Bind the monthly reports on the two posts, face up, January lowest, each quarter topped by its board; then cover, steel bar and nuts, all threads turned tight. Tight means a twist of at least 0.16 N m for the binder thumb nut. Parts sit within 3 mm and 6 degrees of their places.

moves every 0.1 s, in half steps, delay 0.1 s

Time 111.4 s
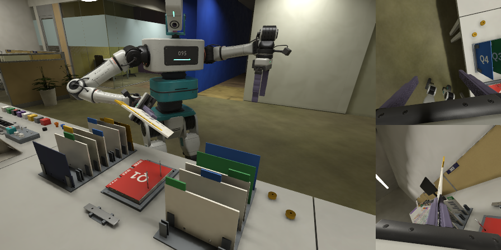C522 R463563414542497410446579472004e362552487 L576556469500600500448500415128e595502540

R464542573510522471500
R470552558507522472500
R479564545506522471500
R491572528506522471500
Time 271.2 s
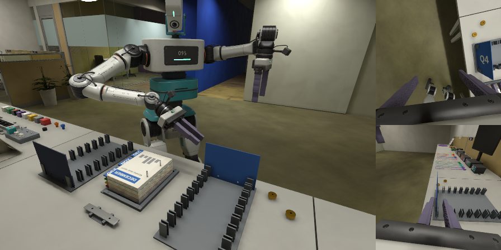C522 R510591424576550459449506414027e383542456 L576556469500600500448500415128e595502540

R520532491494494510500
R507510497
hold
R498500501500500500500
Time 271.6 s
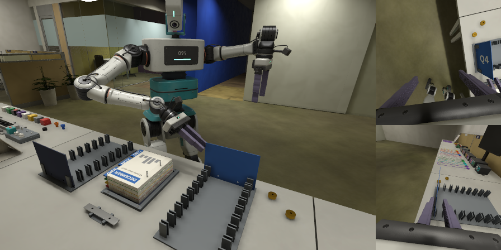C522 R513596422575553460453500412027e390544453 L576556469500600500448500415128e595502540

hold
hold
R511518495
R522536490
R525542488
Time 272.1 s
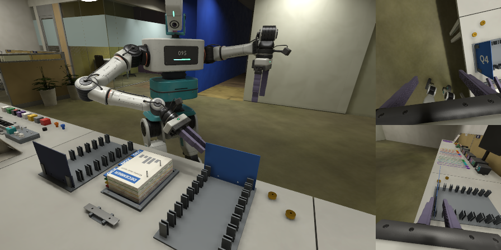C522 R514599422575553460453500412027e390544453 L576556469500600500448500415128e595502540

R523538489
R514524493
hold
hold
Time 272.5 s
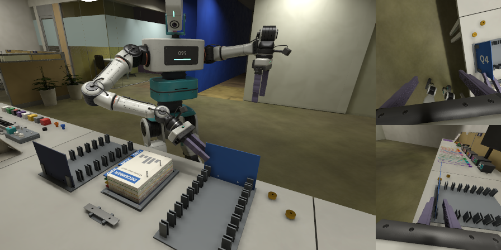C522 R518606420575553460453500412027e396549453 L576556469500600500448500415128e595502540

R500498500500500500473
R500500500
hold
hold
hold
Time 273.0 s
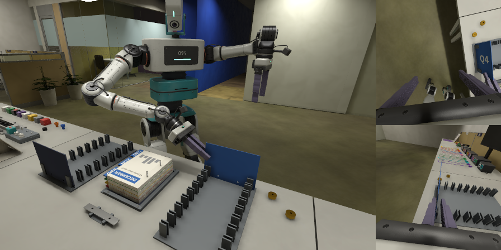C522 R518605420575553460453500412004e396549453 L576556469500600500448500415128e595502540

hold
R500494500
R500460500
R502424499499500498500
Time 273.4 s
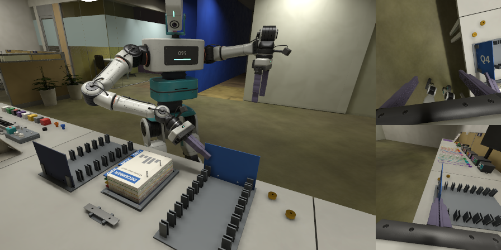C522 R518604420575553460453500412001e396549453 L576556469500600500448500415128e595502540

R505408497497500493500
R507408497494500487500
R504414498495504480500
R496424502500510476500
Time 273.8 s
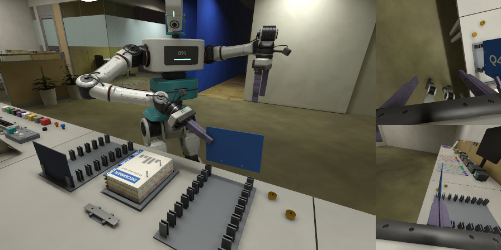C522 R519585419578547458452500412001e393542451 L576556469500600500448500415128e595502540

R487436506507514472500
R480444505509516472500
R474456506510518469500
R468466507511520468500
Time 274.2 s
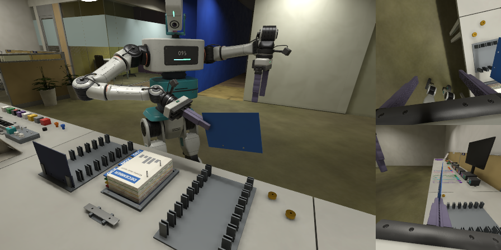C522 R516571420581533451444515418001e387544455 L576556469500600500448500415128e595502540

R461476505512520470500
R456484505512520470500
R451492508512520470500
R448498507512520470500
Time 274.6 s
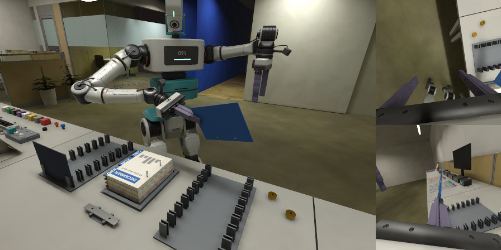C522 R507567422579520442439536430001e380551463 L576556469500600500448500415128e595502540

R444502509513520472500
R442506512513522472500
R437510517513522472500
R434512520513522472500
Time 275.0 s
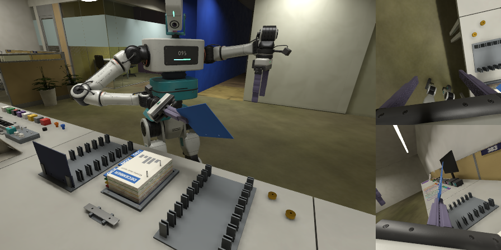C522 R494567424572510431439556444001e372556475 L576556469500600500448500415128e595502540

R431514526513522472500
R428516530514524473500
R428518534512524474500
R429522536512526474500
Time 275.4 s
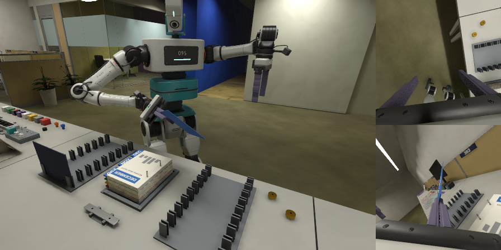C522 R479570430561504421444573461001e365557488 L576556469500600500448500415128e595502540

R430526535512526474500
R433528532509526473500
R436532524508528474500
R440534513510528475500
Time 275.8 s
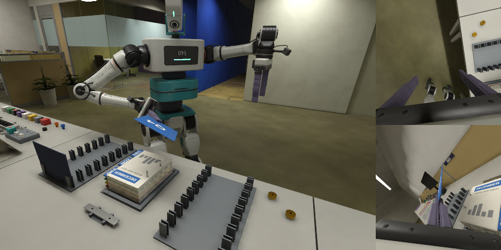C522 R464576437545501411454586478001e361558501 L576556469500600500448500415128e595502540

R451536504509528476500
R462538494506528475500
R479542488507526472500
R494544483507524472500
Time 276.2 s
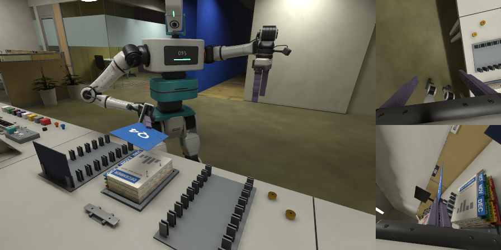C522 R454584437525500403468594491001e364565511 L576556469500600500448500415128e595502540

R507548477507522472500
R516552473507518472500e564554509
R518554474506514475500e555542500
R518548478506508480500
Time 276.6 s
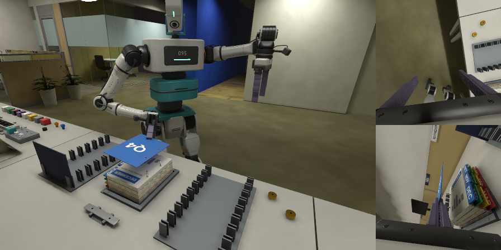C522 R456595432510501400488599500001e376577516 L576557469500600500448500415128e595502540

R513528490506502488500
R504510498503500496500
hold
hold
hold
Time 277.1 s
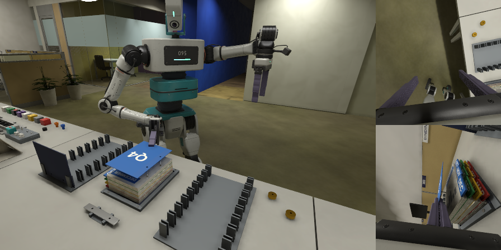C522 R458600430507503400496600502001e382581516 L576556469500600500448500415128e595502540

R499508498
R499516498501500502500
R499516498
R500514500
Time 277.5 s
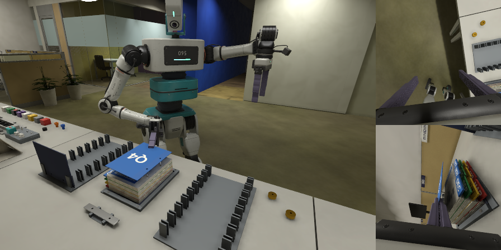C522 R457602430507503400495600503001e382581516 L576556469500600500448500415128e595502540

R500510500
R500508500
R500508500
R500508500
